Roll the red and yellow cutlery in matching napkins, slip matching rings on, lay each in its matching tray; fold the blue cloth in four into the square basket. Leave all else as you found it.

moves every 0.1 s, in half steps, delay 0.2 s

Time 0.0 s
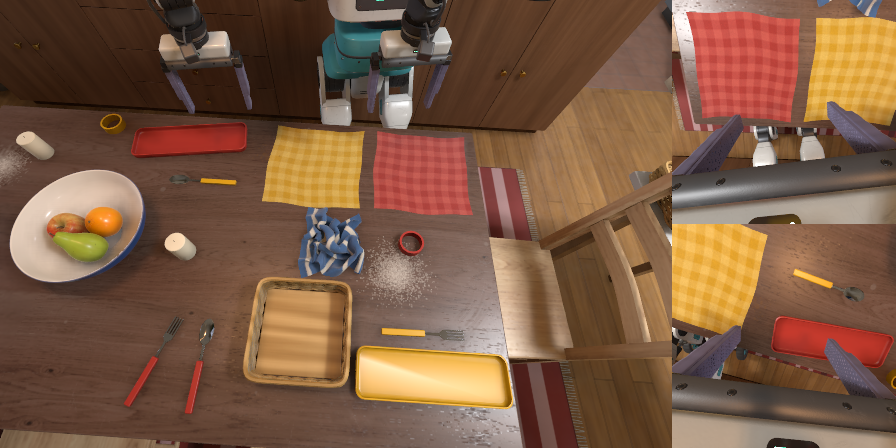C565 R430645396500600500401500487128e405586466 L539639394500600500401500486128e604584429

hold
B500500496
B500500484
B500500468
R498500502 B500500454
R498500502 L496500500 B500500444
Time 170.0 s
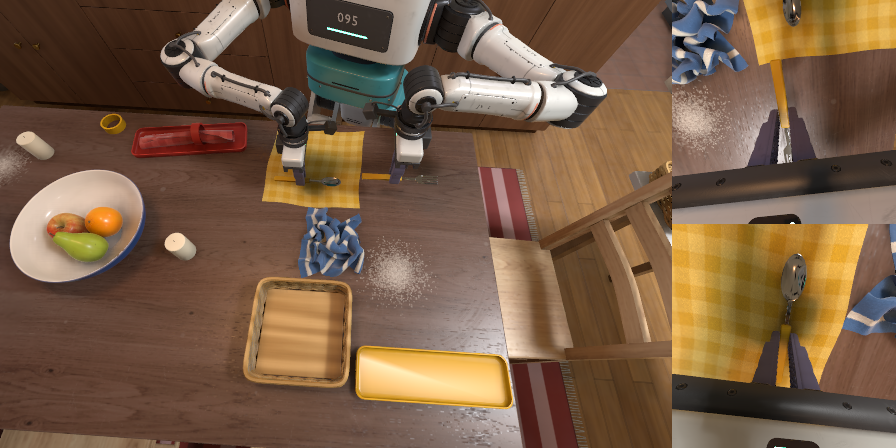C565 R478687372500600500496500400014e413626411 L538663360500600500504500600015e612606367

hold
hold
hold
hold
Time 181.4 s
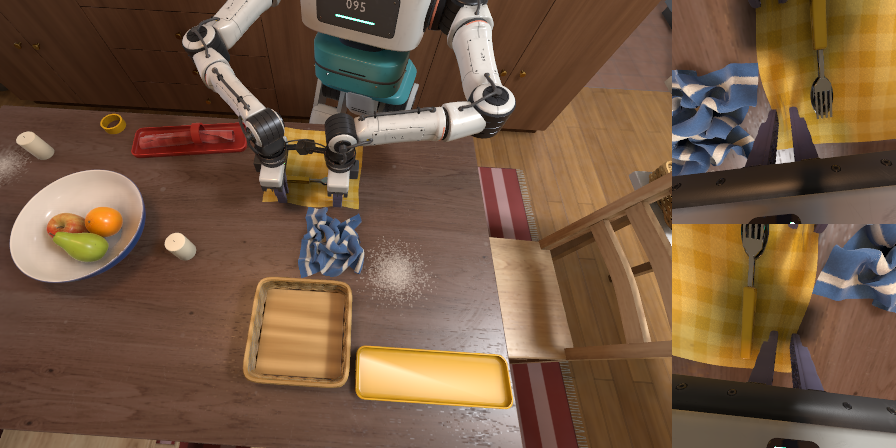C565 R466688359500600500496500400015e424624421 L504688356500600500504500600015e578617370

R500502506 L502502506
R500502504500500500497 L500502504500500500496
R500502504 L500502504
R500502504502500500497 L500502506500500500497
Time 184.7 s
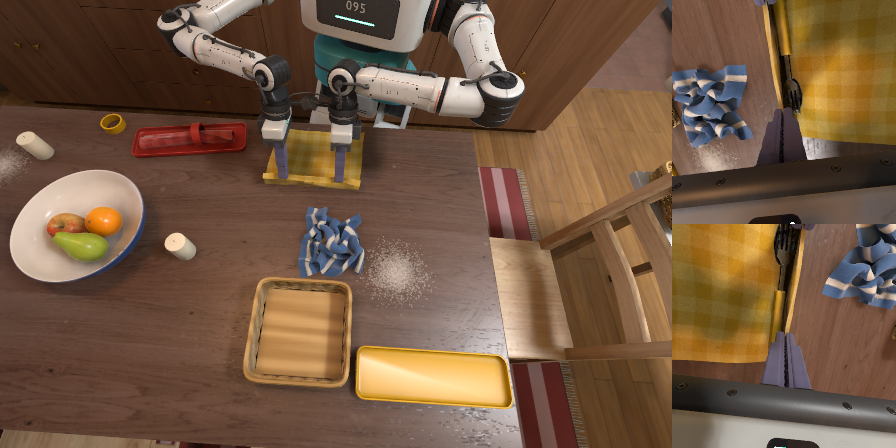C565 R467679370499594466496466406002e406624436 L504679368498594466504534594002e577609370

R499508516480500501500 L499506518480500499500
R499510514480500501500 L501508518480500499500
R501510514484500501500 L501508514484500499500
R502506510490500500500e491502514 L502506510490500500500
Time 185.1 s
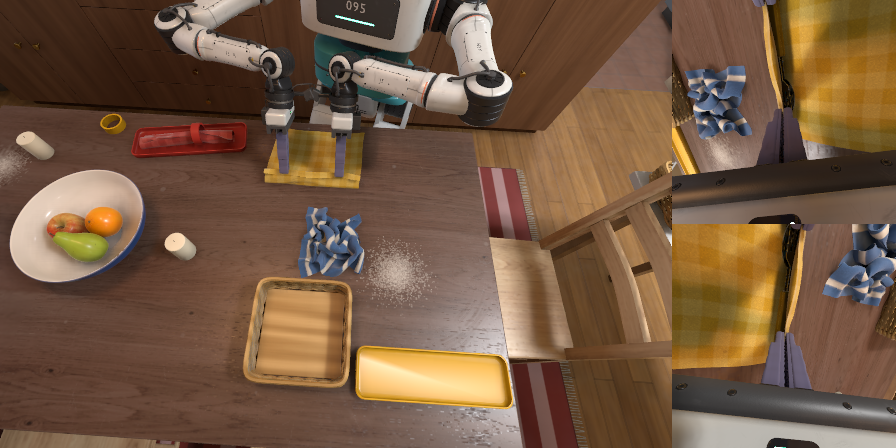C565 R467680374498587451496451413002e401626441 L504680372498587451504549587002e571609370

R500504506494500500500 L502504506494500500500
hold
L500502502
R500500500
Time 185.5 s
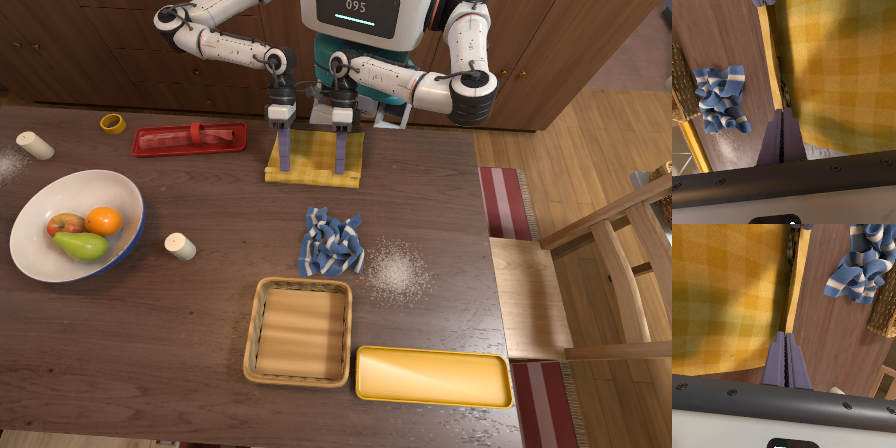C565 R467681376498582443496443418002e399628445 L505681375497582443504557582002e566610371

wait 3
R500502502500500500510 L500502502500500500508
R500502504502500500508 L500502504502500500500
R500504506504500500515 L500504506504500500515
R500504506506500500500 L500504506506500500500
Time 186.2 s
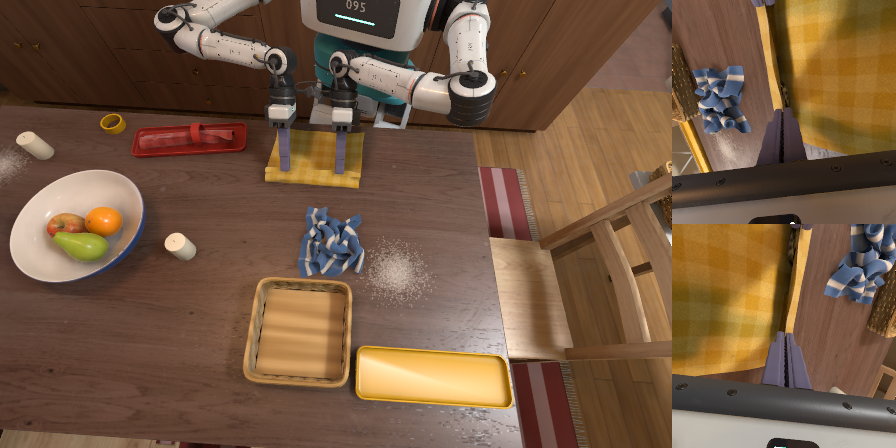C565 R467682377498582443496443418002e399628445 L505681375498582443504557582002e566610371

R502504508508500500508 L502504506508500500503
R502502508508500500500 L502502508508500500500
R502502510508500498500 L500502510508500500500
R500502512510500498500 L500502512510500498500
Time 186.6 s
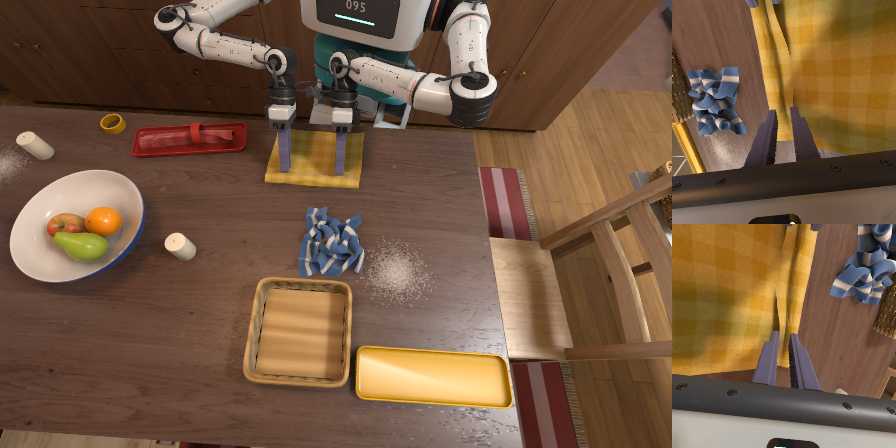C565 R467682378498585447496447415020e400628444 L505682377497585447504553585020e567610371

R500502512514500501500 L499502514514500499500
R501502516518500499500 L501502518518500499500
R501500520520500499500 L501502518520500499500
R501500524522500499500 L501500522522500499500
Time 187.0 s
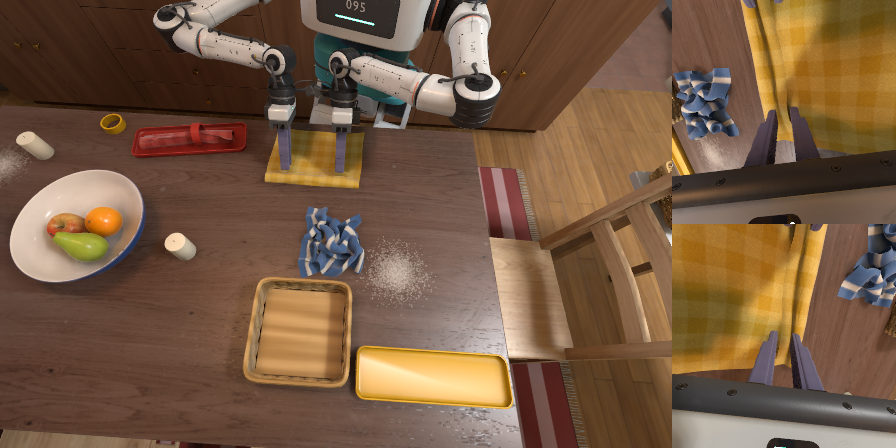C565 R467683381498589454496454411020e400627443 L505683379498589454504546589020e569611370

R501498526524500499500 L501498526524500499500
R501492528524500499500 L501492530524500499500
R503488532524500499503 L503488534524500499503
R502482538526500499500 L502482538524500499500
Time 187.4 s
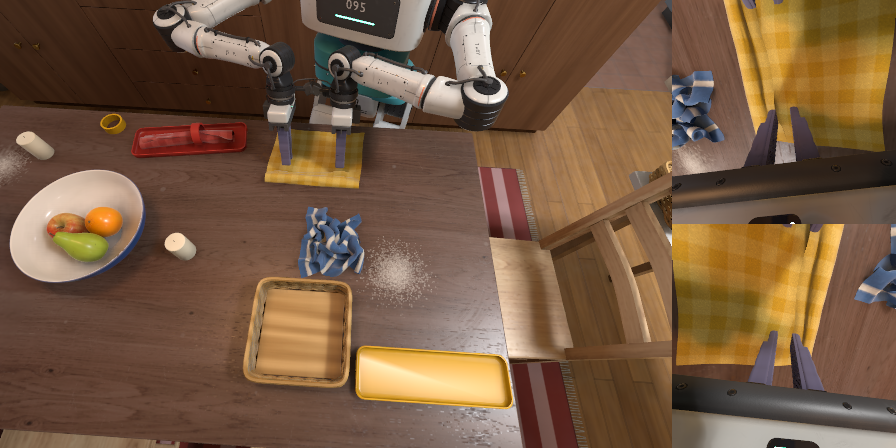C565 R467683386499595470496470405020e401625441 L505683384499595470504530595020e572612370

R500480542526500499504 L500480540524500499504
R500480540522500499500 L500480538522500499500
R501480534520500501500 L503482534520498499500
R501486524514500501500 L503488524516500501500
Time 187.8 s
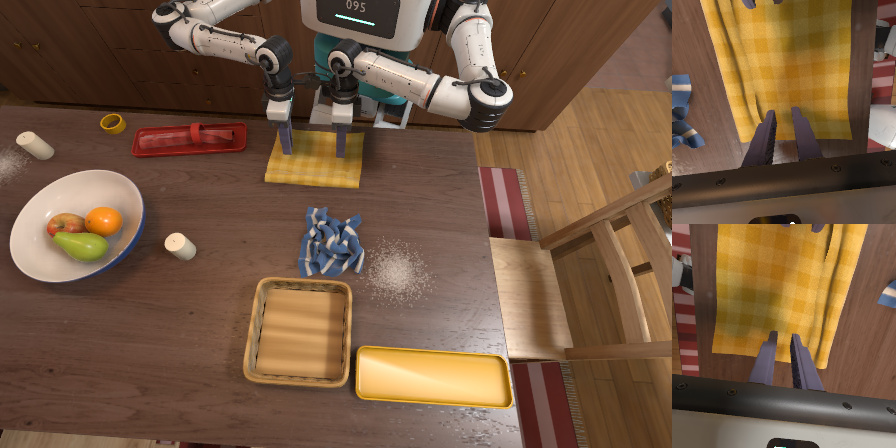C565 R468679394500599488496488401020e403622439 L505679393500599488505512599024e574613370

R501492514508500500500 L501492514510500500500
R500498506504500500500
L498500502
R500500500
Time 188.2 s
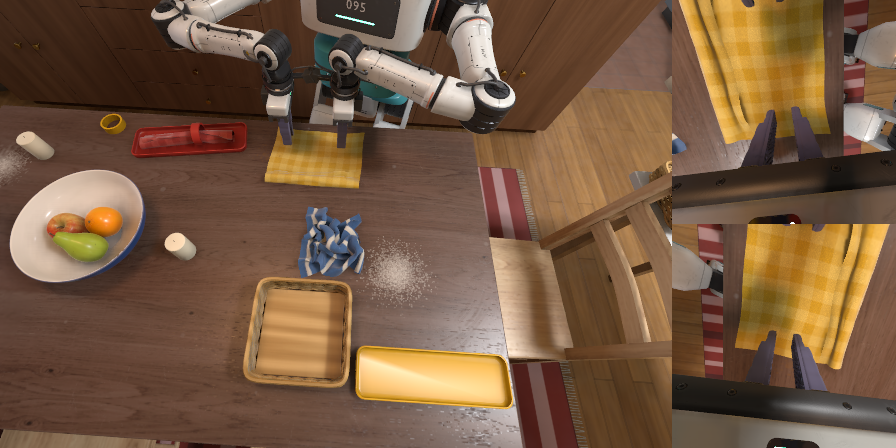C565 R468676400500600499496499400024e404620438 L506676398500600500504500600024e575614370

L500500500
L500500502
R500502506 L502502506
R499506514 L504506512
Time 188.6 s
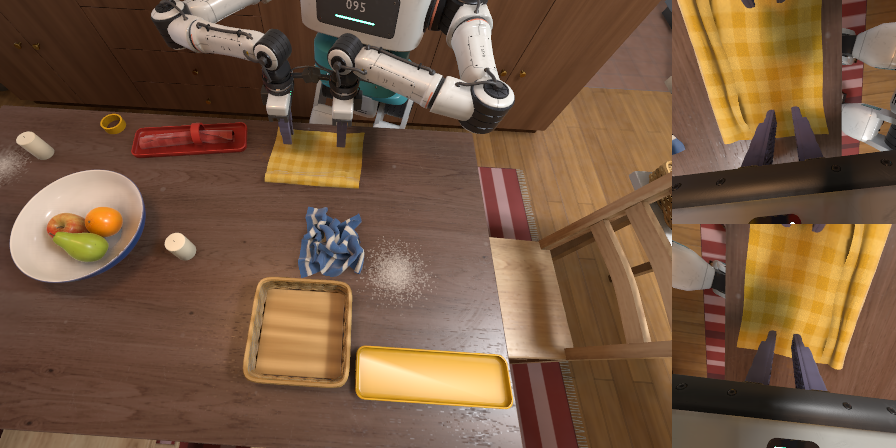C565 R468676400500600500496500400024e404620437 L506676398500600500504500600024e575614370

R501512528 L505510524e496498500
R500516540 L507516536
R500520546 L508520540
R500522546 L508522540
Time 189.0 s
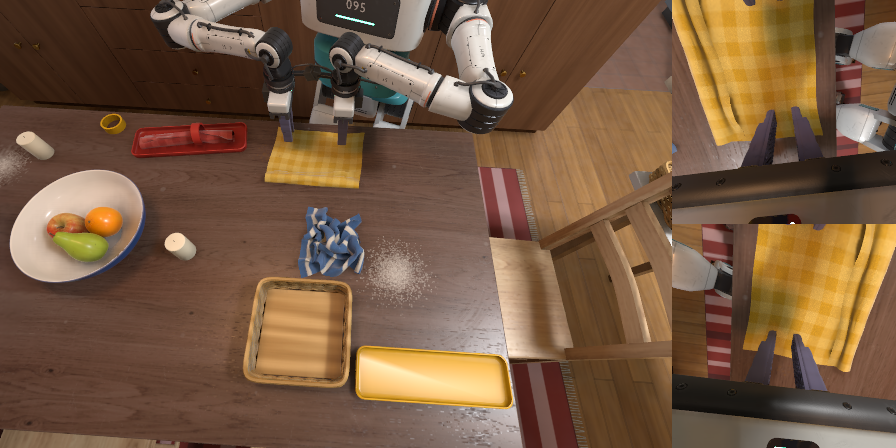C565 R468678405500600500496499400024e403621439 L506677403500600500504500600024e574614370

R499524534 L507522530
R499524520 L503522520
R502522510 L502522510
R502522506 L502520504
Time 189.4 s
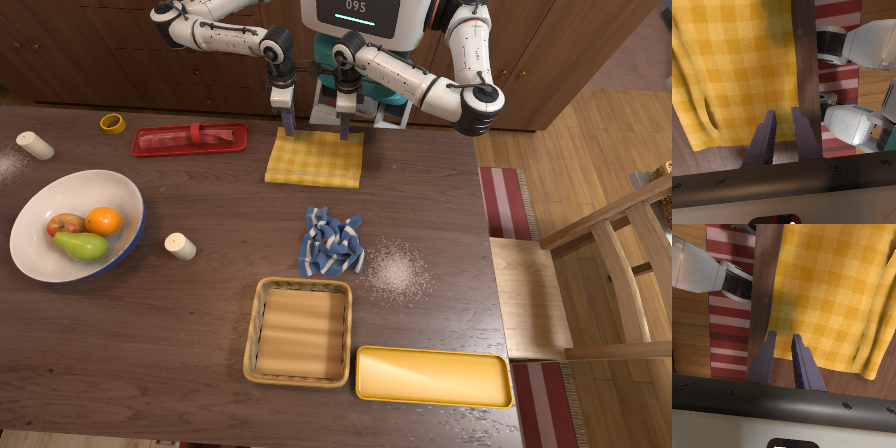C565 R468683413500600499496499400024e400624443 L508682410500600500504500600024e572616370

R500520504 L500520502
R500516502 L500518502
R500512502 L500510502
R500508500 L500506500
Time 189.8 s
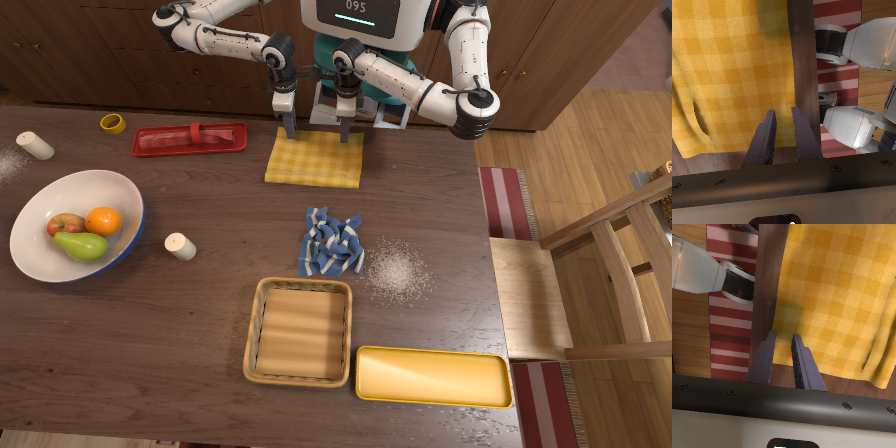C565 R468687414500600500496500400024e399626444 L508687411500600500504500600024e571619370

R500504500
hold
hold
R500504500500500500495 L500502500500500500495
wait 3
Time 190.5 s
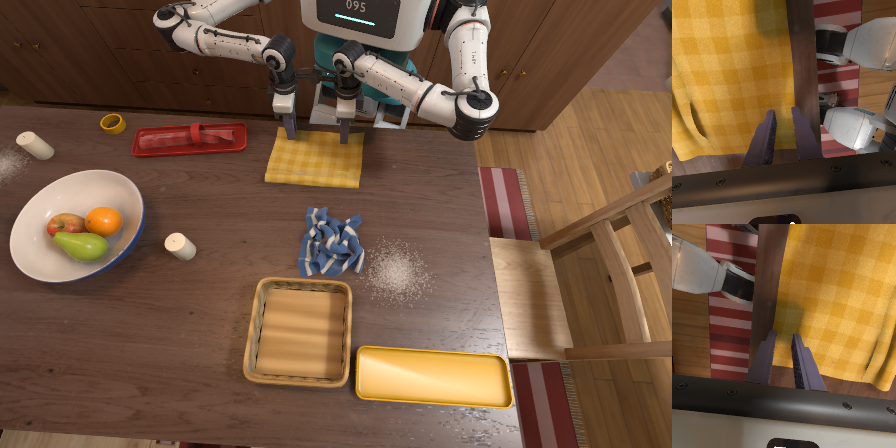C565 R468688415500600500496500400024e399627445 L508688411500600500504500600024e571620370

hold
hold
R500504498500500500497 L500502498500500500497
R500504496500500500497
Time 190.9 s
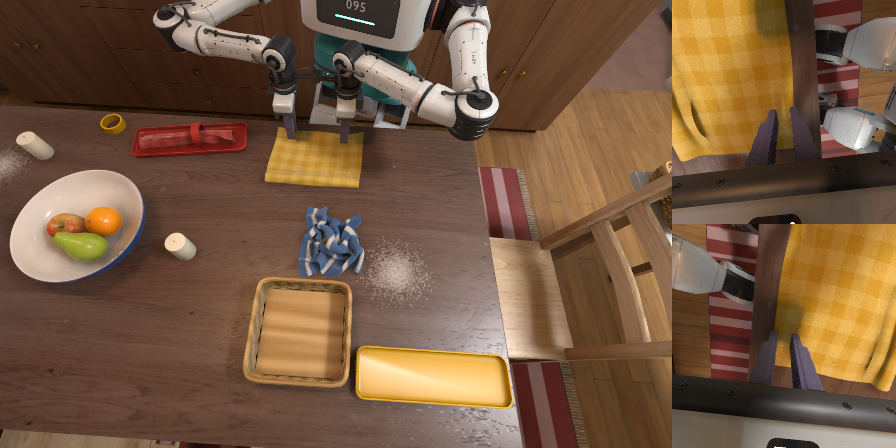C565 R468688415500600500496500400019e399627445 L508688412500600500504500600019e571620370

R500504494500500500495 L500502496500500500495
R498504494 L500502494
R498504494500500500496 L500502494500500500497
L500502494
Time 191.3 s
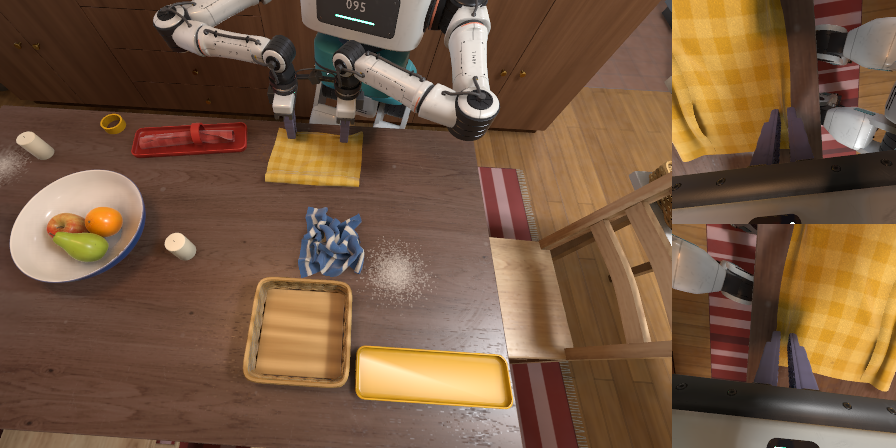C565 R468688414500600500496500400012e400627444 L508688411500600500504500600011e571620370

R500504494498500500497 L500502494500500500497
R500504492 L500502492
R500504494500500500500 L500502492
R498504494 L500502494
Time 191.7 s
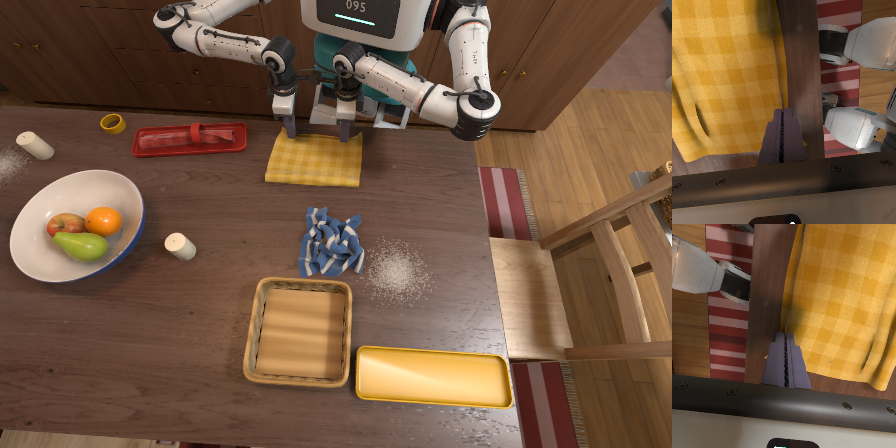C565 R468688413500600500496500400002e400627444 L508688410499600500505500600002e572620370

R498504494 L500502494500500498497
hold
R500504496 L500502496
L500502496498500500504
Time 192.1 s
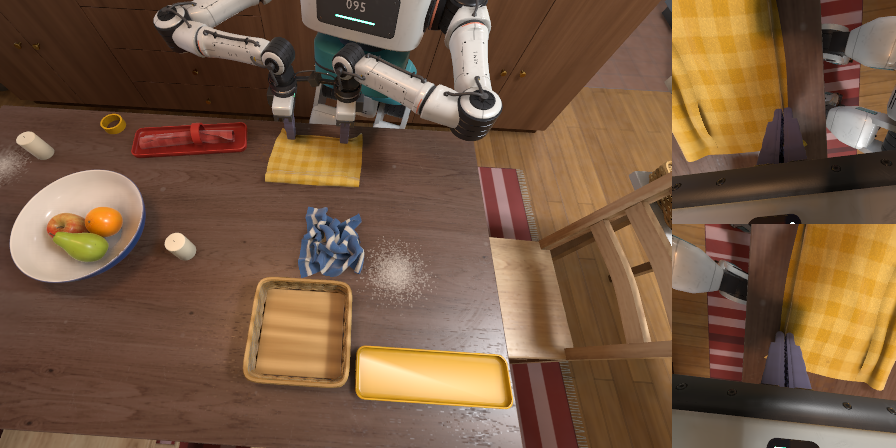C565 R468688412500600500496500400002e400627444 L508688409500600501505499600002e573620370

hold
hold
hold
hold
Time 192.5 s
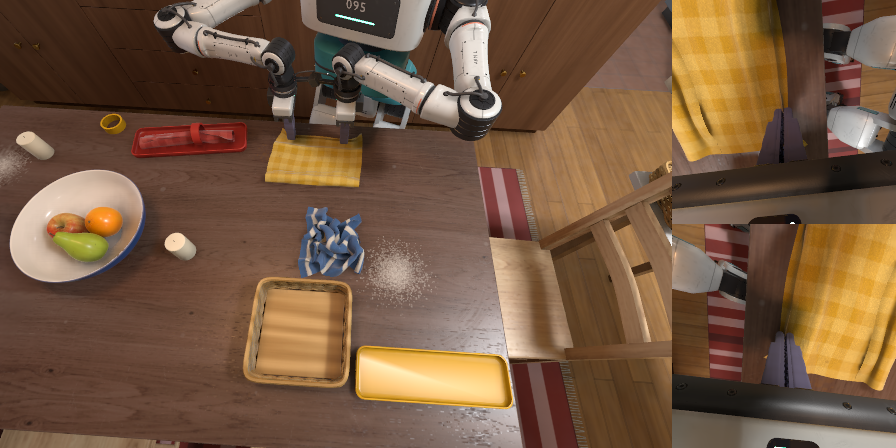C565 R468688412500600500496500400002e400627444 L508688409500600500505500600002e572620370

hold
R500498496e500494498 L500496498
R500492494e500488496 L500490494
R498478490 L500478490
R499466486 L499468486
R499462480 L499464480
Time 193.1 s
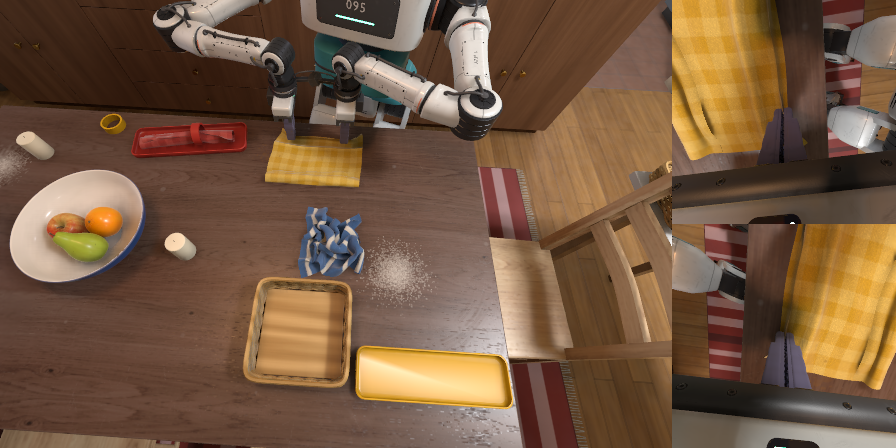C565 R468687411500600500496500400002e400626443 L508687408500600500505500600002e573619370

R499462474 L499464474
R499462470 L499464472
R499462468 L499464472
R497464468 L499466470
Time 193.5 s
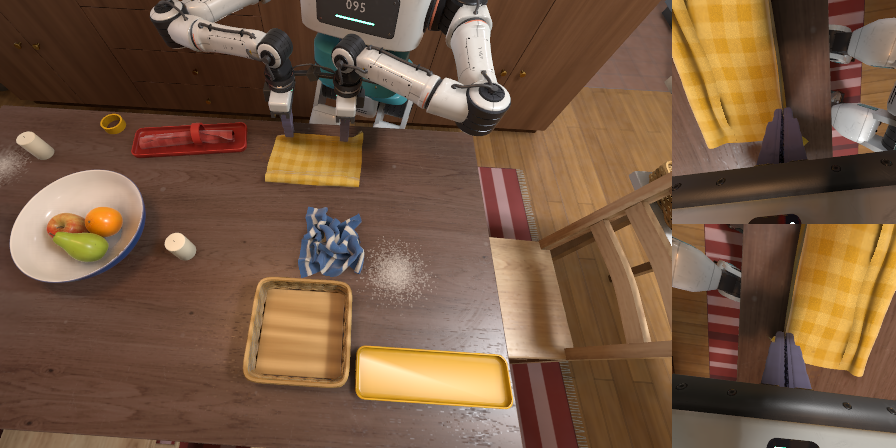C565 R468679407500600500496500400002e401622441 L508679404500600500505500600002e575615370

R499466466 L499470466
R499472464 L499474464
R498476460 L500476462
R498478458 L498480460e512486500
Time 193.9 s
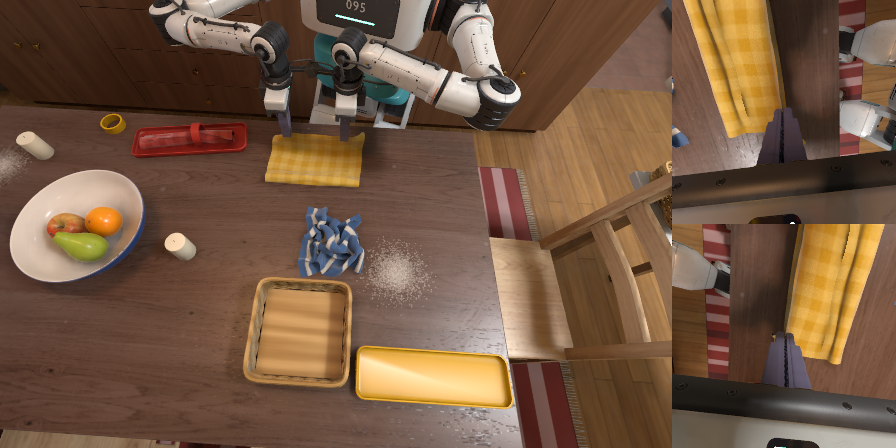C565 R467671400500600500496500400002e404618437 L508672397500600500505500600002e577611370

R498480456e515472485 L498482458e512486500
R498482456e515460487 L498484456
R498484456 L500486456
R498488454 L500490458
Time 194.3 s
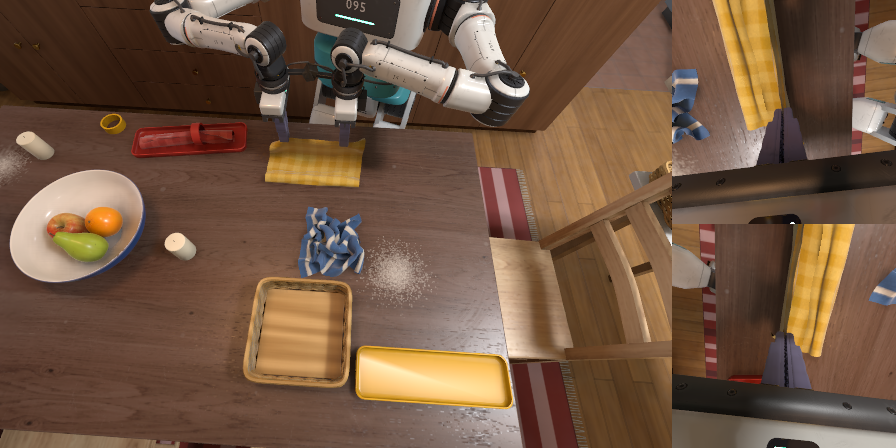C565 R467666390500600500496500400002e407614433 L507667388500600500505500600002e579608370

R498494454 L498494458
R498504452 L498502456
R498508452 L498508456
R498510452 L498510456e502498500
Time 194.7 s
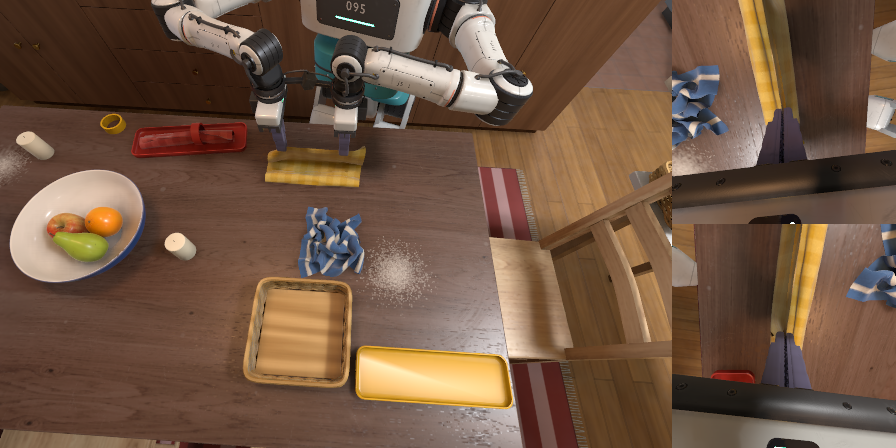C565 R467663380500600500496500400002e412610429 L507664379500600500505500600002e581608370

R498512454 L498510456
R498514456 L498512458
R498518456 L498518460
R498524458 L500522462
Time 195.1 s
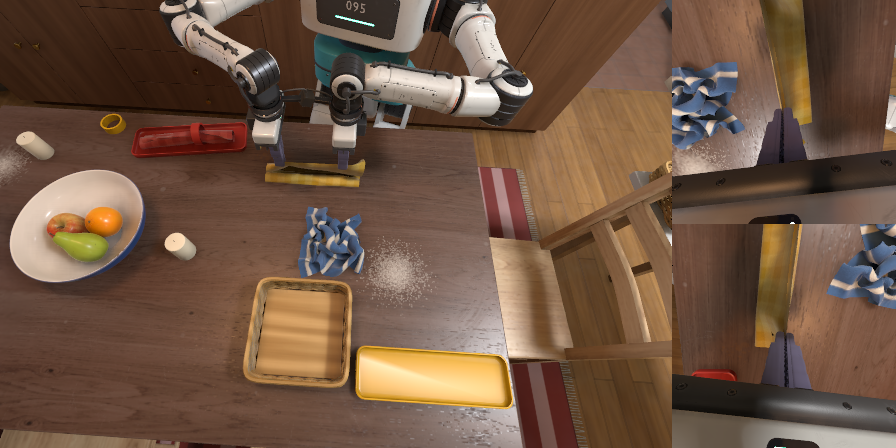C565 R466666369500600501496501400002e417610425 L506666369500600500505500600002e581609370

R498528460 L499526464
R498530462 L499526466
R498530462 L497526466
R499528466 L497526468
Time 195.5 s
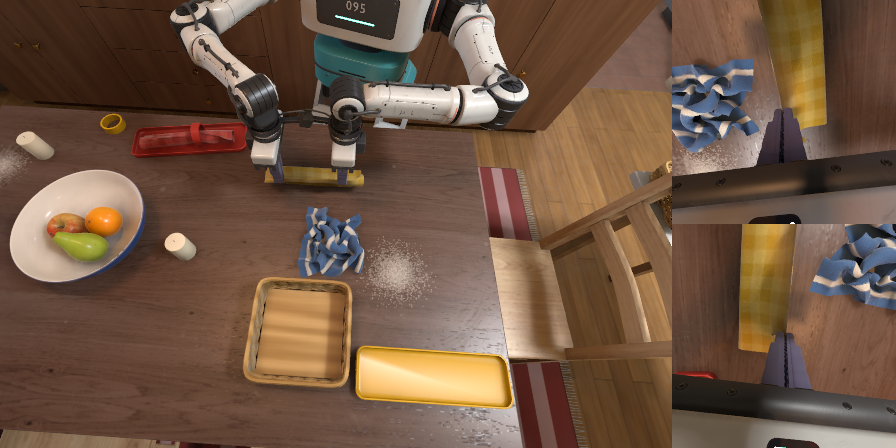C565 R466671360500600501496501400002e423613421 L506671360500600500505500600002e580611370

R499524470 L499522472
R499518478 L501516480
R499510486 L500510488
R498504494
